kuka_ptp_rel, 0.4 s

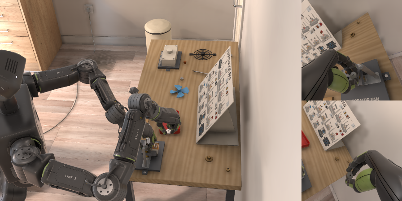R joints 89 47 -60 97 67 -91 38, 554 -234 1148, 0 0 -100, 100 8 0, 11, tips 14 35 125, 24 61 125, 6 61 125, -10 43 56, -22 42 51. L joints 88 5 -95 92 51 -75 80, 496 -105 954, 0 -1 -100, -97 24 0, 14, tips 15 -32 124, 24 -60 125, 6 -62 125, -10 -40 66, -21 -39 60. Torso joints 435. Base. Camera 193 -1201 2193, 23 72 -65, 93 -35 -7

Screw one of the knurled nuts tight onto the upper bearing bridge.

R: PTP_REL {A1 0.03, A2 -0.04, A3 -0.01, A4 0.05, A5 -0.02, A6 -0.05, A7 0.07}
R: GRIP(0.0)
L: PTP_REL {A1 -0.05, A2 1.98, A3 0.19, A4 0.84, A5 1.06, A6 4.67, A7 -7.17}
L: GRIP(0.0)
L: SET_thumb({thumb_x 2.2, thumb_y -18.9, thumb_z -6.5})
L: SET_index({index_x -1.4, index_y 10.9, index_z -3.3})
L: SET_middle({middle_x -0.7, middle_y 7.4, middle_z -4.2})
L: SET_ring({ring_x 0.4, ring_y -0.2, ring_z -2.8})
L: SET_little({little_x -0.1, little_y 0.0, little_z -2.6})
